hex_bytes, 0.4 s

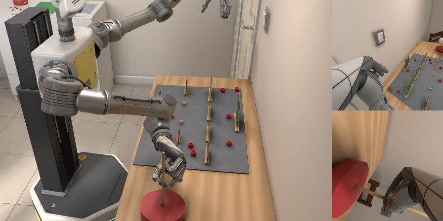R -13 767 765, -39 29 -87, 91 -3 -41, 0, tips 18 42 122, 19 58 123, 7 49 68, -11 46 60. L 214 543 1655, -28 90 -32, -74 0 67, 104, tips 9 10 133, 25 -112 135, 6 -113 135, -11 -113 131. Base. Camera 893, 0 55 83, 100 1 0

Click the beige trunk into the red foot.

800800800800800800FFF800800800800800800800800800800800800800800800800800800000800800800800800800800800800800800800800800800
